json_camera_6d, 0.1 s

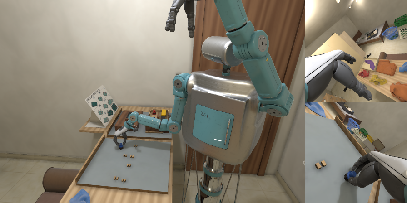R -225 300 1319, 1 92 39, -99 7 -13, 20, tips 15 29 124, 24 65 125, 6 63 125. L 84 -207 538, -13 96 25, 66 -10 75, 96, tips 15 12 123, 21 -106 124, 4 -106 125. Base. Camera 847, -1 -92 -39
{"right": {"position": [-0.225, 0.300, 1.319], "rotation": [0.152, 0.381, -0.912, -0.988, 0.071, -0.135], "gripper": 0.020, "thumb": [0.015, 0.029, 0.124], "index": [0.024, 0.065, 0.125], "middle": [0.006, 0.063, 0.125]}, "left": {"position": [0.084, -0.207, 0.538], "rotation": [-0.742, -0.259, 0.619, 0.658, -0.104, 0.745], "gripper": 0.096, "thumb": [0.015, 0.012, 0.123], "index": [0.021, -0.106, 0.124], "middle": [0.004, -0.106, 0.125]}, "base": [0.000, 0.000, 0.000]}

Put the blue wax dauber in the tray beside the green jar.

{"right": {"position": [-0.225, 0.301, 1.320], "rotation": [0.152, 0.382, -0.912, -0.988, 0.070, -0.136], "gripper": 0.013, "thumb": [0.015, 0.033, 0.124], "index": [0.024, 0.061, 0.125], "middle": [0.006, 0.058, 0.125]}, "left": {"position": [0.084, -0.207, 0.537], "rotation": [-0.742, -0.259, 0.619, 0.658, -0.105, 0.745], "gripper": 0.096, "thumb": [0.015, 0.012, 0.123], "index": [0.021, -0.106, 0.124], "middle": [0.004, -0.106, 0.125]}, "base": [0.000, 0.000, 0.000]}
